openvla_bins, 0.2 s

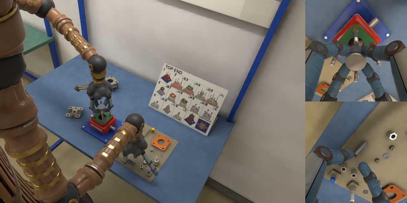R -102 289 1207, -9 71 70, 59 -53 61, 20, tips 0 -20 179, 146 0 157, 0 20 179, -146 0 158. L -278 30 1286, -9 71 69, -84 -42 33, 37, tips 0 28 178, 29 1 178, 0 -29 178, -28 0 178. Base. Camera 1108, 9 -71 -69

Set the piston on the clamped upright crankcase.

128 128 128 128 128 128 26 128 128 128 128 128 128 128 128 128 128 128 128 128 130 130 128 128 128 29 128 128 128 128 128 128 128 128 128 128 128 128 128 128 128
